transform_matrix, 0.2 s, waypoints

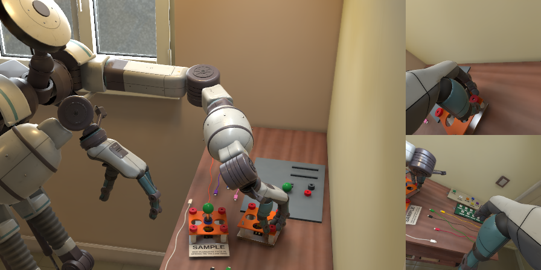R 618 -331 319, 0 0 -100, 100 0 0, 119, tips 21 -14 152, 30 130 154, 6 130 155. L 875 48 72, 1 2 -100, -53 -85 -2, 16, tips 22 -40 153, 34 -77 155, 9 -76 154. Base. Camera 1216 -1279 1059, -35 82 -45, 92 40 1
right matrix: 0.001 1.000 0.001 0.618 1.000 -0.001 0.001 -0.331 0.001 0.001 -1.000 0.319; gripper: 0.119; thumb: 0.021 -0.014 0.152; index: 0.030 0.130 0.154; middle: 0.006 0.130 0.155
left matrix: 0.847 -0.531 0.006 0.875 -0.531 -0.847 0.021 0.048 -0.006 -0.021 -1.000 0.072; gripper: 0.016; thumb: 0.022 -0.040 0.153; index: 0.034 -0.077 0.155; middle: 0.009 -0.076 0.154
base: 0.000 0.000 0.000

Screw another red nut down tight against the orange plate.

right matrix: 0.001 1.000 0.000 0.618 1.000 -0.001 0.000 -0.331 0.000 0.000 -1.000 0.319
left matrix: 0.565 -0.825 0.013 0.874 -0.825 -0.565 0.008 0.050 0.001 -0.015 -1.000 0.073; gripper: 0.000; thumb: 0.023 -0.058 0.147; index: 0.033 -0.068 0.152; middle: 0.009 -0.069 0.151
